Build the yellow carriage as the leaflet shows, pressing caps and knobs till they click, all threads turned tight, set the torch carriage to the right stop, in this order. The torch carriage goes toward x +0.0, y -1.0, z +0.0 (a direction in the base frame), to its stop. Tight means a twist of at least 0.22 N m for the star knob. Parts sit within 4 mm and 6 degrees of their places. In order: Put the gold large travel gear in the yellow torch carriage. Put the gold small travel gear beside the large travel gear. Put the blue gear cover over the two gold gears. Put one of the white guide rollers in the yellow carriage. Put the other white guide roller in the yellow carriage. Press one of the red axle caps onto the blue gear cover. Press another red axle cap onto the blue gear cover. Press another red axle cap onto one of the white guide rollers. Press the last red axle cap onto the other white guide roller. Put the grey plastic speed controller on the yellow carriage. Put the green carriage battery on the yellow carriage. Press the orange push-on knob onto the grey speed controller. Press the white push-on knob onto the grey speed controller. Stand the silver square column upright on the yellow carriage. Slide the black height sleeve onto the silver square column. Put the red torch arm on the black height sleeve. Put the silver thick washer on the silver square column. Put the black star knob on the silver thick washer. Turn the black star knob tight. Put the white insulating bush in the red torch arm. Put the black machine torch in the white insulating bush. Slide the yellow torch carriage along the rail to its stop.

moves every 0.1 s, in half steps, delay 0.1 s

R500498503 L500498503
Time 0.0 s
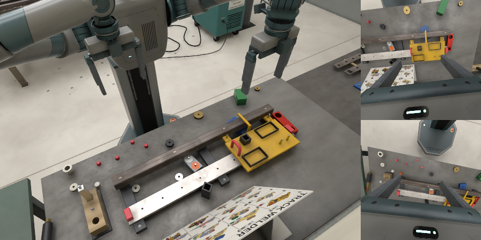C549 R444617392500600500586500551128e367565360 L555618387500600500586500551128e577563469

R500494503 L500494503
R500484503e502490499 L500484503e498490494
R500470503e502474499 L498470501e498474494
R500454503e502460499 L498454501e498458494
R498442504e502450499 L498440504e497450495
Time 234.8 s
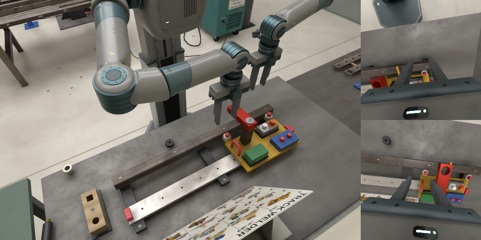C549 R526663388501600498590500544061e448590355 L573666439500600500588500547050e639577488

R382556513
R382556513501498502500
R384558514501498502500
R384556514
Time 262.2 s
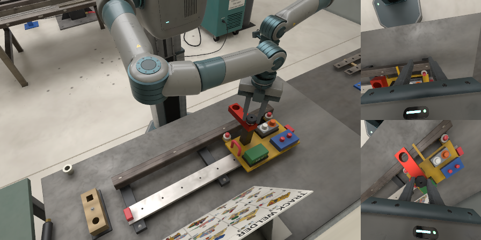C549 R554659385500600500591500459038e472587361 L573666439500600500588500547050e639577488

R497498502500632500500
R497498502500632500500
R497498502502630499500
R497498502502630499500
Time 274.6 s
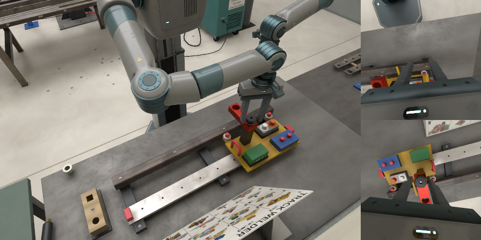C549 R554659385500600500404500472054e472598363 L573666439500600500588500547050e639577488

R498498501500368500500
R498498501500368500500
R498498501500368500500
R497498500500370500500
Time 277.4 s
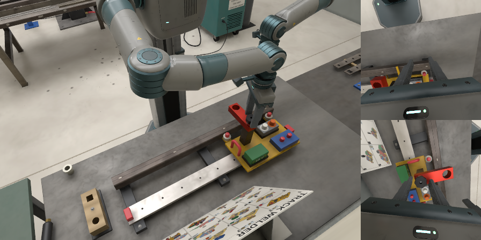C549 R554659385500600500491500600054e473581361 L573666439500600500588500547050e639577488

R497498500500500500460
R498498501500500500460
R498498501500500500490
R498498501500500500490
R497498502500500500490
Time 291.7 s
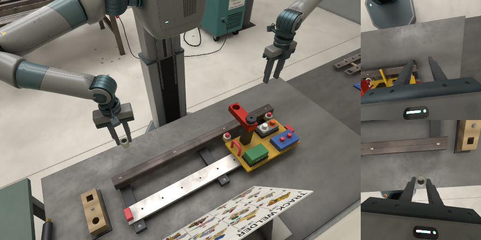C549 R435676378500600500404500473035e352583390 L591666450500600500588500547050e643574511

R630464535499502498500e614554411
R630466535e625550413
R630466535
R630466535500502500500
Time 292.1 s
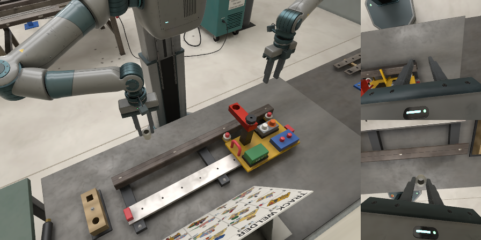C549 R460669384501600499403500474035e377594371 L591666450500600500588500547050e643574512

R630464535
R629464533500502500500
R629464533e660518449
R628466534499502498500e659512460
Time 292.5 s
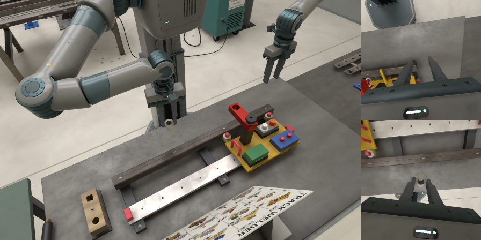C549 R483664390500600499403500475035e404600361 L591666450500600500588500547050e643574512

R629466536e660504469
R629466536499502498500
R629464536499502498500
R629464533e654488498
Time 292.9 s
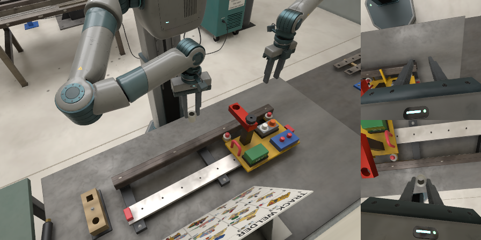C549 R505658395500600499403500476035e431601356 L591666450500600500588500547050e643574512

R629464533499502498500e646460498
R629464533e641450505
R627466532500502497500e638456517
R621470532500502497500
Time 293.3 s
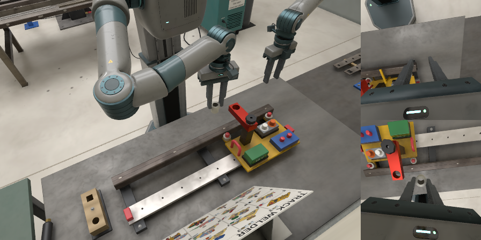C549 R528652401500600498403500477035e456594357 L591666450500600500588500547050e643574512

R610476530
R580498522499502498500
R549518514
R522522506
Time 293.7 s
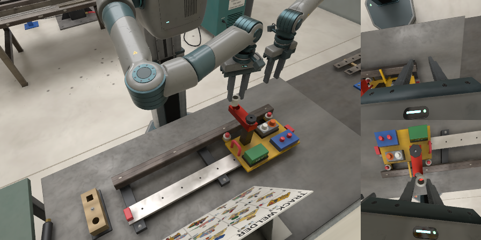C549 R543650405500600498402500478035e470592361 L591666450500600500588500547050e643574512

hold
hold
hold
hold
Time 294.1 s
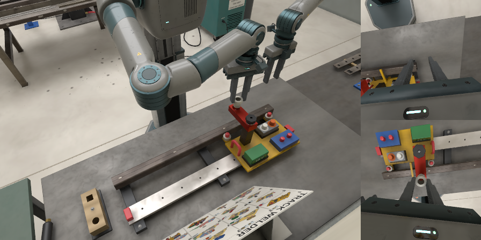C549 R545653405501600498402500479035e472594362 L591666450500600500588500547050e643574511

hold
hold
R494498499
hold
R493498500
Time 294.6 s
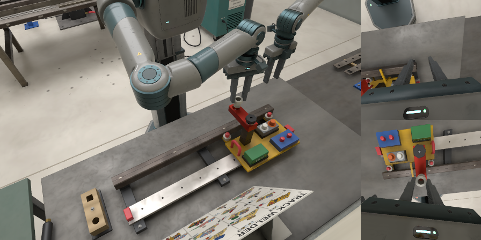C549 R545653405501600498402500479035e472594362 L591666450500600500588500547050e643574512

hold
hold
hold
R497502502488500494500
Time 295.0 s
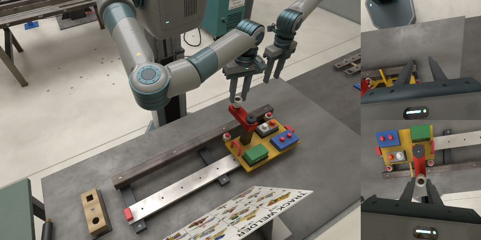C549 R544653405501600498402500479035e472594362 L591666450500600500588500547050e643574512

R495504503476500487500
R495506506472500485500
R495506506477500489500
R496508505487500492500
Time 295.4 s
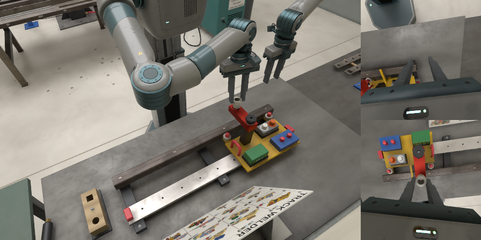C549 R544654406508599485402504478035e473594363 L591666450500600500588500547050e643574512

R497506502
R495504503
R493502505501500502500
R495502503509500506500
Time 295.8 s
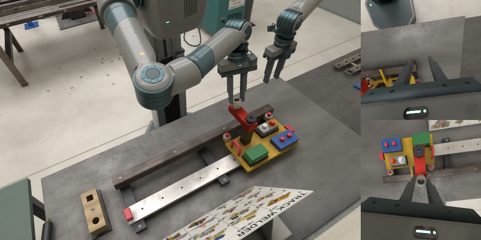C549 R544655406509598482403505478035e473594363 L591666450500600500588500547050e643574512

R497504500519500509500
R499506496524500513500
R500508493524500510500
R501514494517500507500
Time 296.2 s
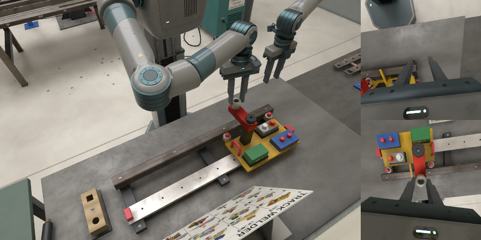C549 R544656406503600492402502479035e472595363 L591666450500600500588500547050e643574512

R499520496
R496524498
R493526497
R493518497
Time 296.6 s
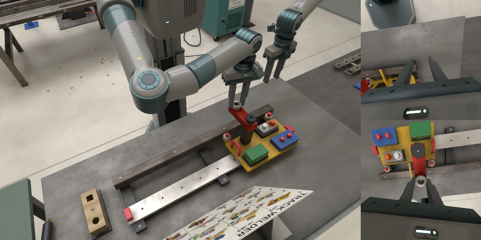C549 R544660405501600498402501479035e470599363 L591666450500600500588500547050e643574512

hold
hold
hold
R496498501498500501512
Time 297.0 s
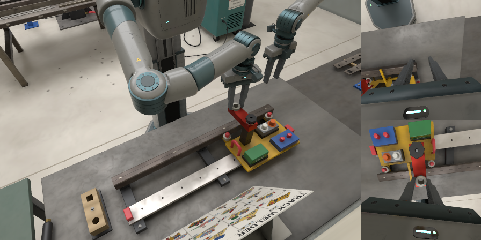C549 R544662405501600498402501479035e470599363 L591666450500600500588500547050e643574512

hold
hold
hold
R498496501
R497482500
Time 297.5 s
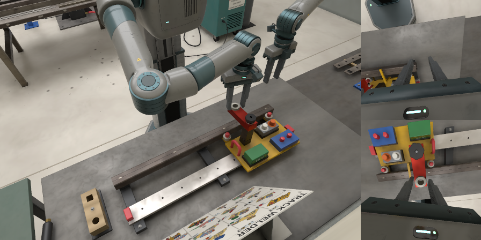C549 R543662405501600498402500479047e470599363 L591666450500600500588500547050e643574512

R493462497
R477442489496500498500
R457434477
R426456462493498497500
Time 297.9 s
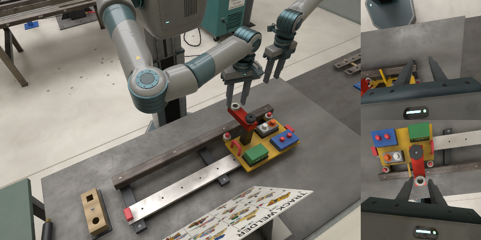C549 R543657404501600497402500479047e470596362 L591666450500600500588500547050e643574512

R401486448492498499493
R384510441490498500500e380494470
R379522437490498500500e369496475
R380524439492498499500
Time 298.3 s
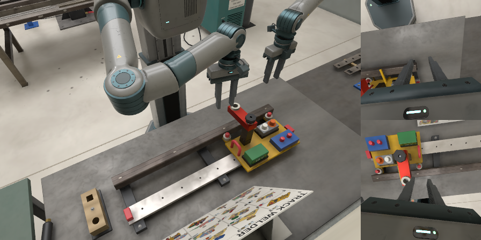C549 R526653395503600491403501478040e449592356 L591666450500600500588500547050e643575512

R381526437492498499500
R381524437492500499500
R380524439489500498500
R380524439489500498500
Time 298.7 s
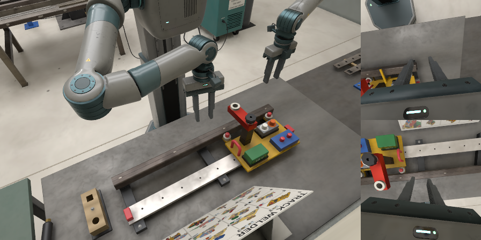C549 R506657383504599486403501477040e424593355 L591666450500600500588500547050e643574512

R379526437489498498500e349494527
R380526436490498500500e354486533
R381524437490498500500e357480541
R381524437492500499500
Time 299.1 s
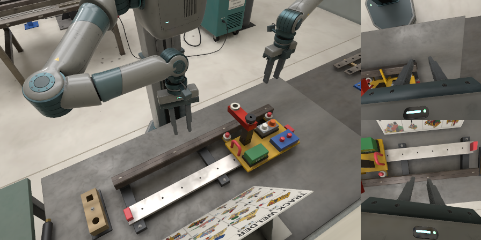C549 R486662372505598480403500476040e398591360 L591666450500600500588500547050e643574512

R383524439490498497500
R381524437490498497500
R380524439489498498500
R381524437489500498500
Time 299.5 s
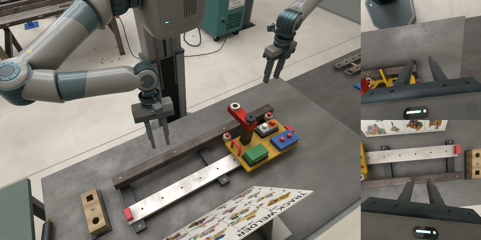C549 R468666363507597476403501475040e380589368 L591666450500600500588500547050e643574512

R383524439489500498500
R381524437489498498500
R381524437489498498500
R381524437490498497500
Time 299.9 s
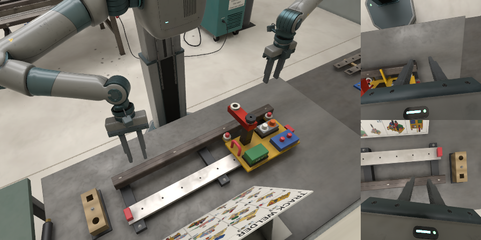C549 R446671350509595470403500474040e357583385 L591666450500600500588500547050e643574512

R381522437490500497500
R383524439490500497500
R383522439489498498500
R383524439489498498500
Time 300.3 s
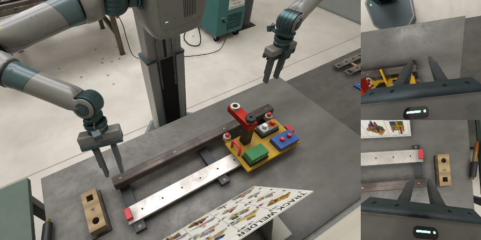C549 R425676339510593465404501473040e347577396 L591666450500600500588500547050e643574512

R383522439489498498500
R383522439489500498500
R384522438489500498500
R383522436489500498500
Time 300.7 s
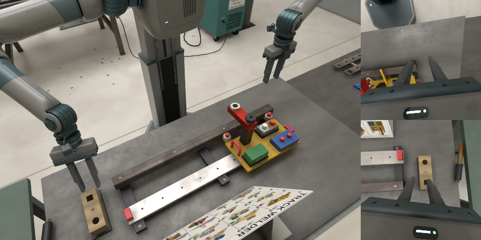C549 R405680328512591460404500472040e342573403 L591666450500600500588500547050e643574512

R381522437489498498500
R381522437489498498500
R384522441490498497500
R390524443490500497500
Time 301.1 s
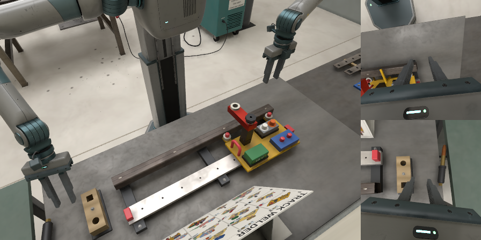C549 R385685317514588455404500471040e341572405 L591666450500600500588500547050e643574512

R404526448490500497500
R429534462492500499500
R457536477
R480526492497500502500
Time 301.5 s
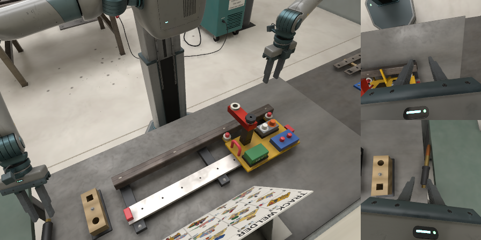C549 R370690309516586451404501471040e343575402 L590666449500600500588500547050e643574512

R493512497
hold
hold
hold
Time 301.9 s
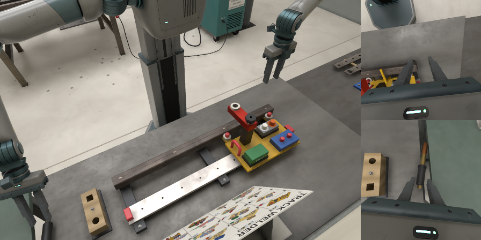C549 R369693308515585450404500471040e343576401 L591666450500600500588500547050e643574512

hold
hold
R503496505
hold
R503496505
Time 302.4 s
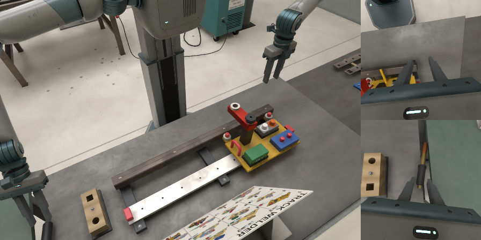C549 R369693308515585450404500471040e343576401 L590666449500600500588500547050e643574512

hold
hold
hold
R502496499500500500503
R502496496
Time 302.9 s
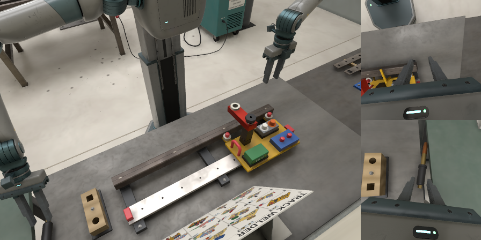C549 R369693308515585450404500471040e343576401 L590666450500600500588500547050e643574512

R504496495
R503500498
R504510492
R507524485
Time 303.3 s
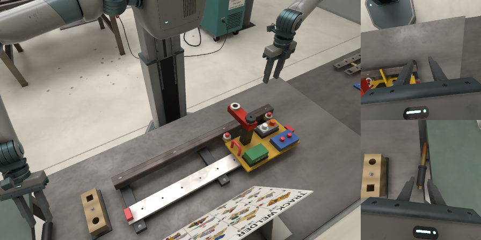C549 R369693307515585450404500471043e344577400 L590666450500600500588500547050e643574512

R508540477
R509550471
R509546474
R508538477
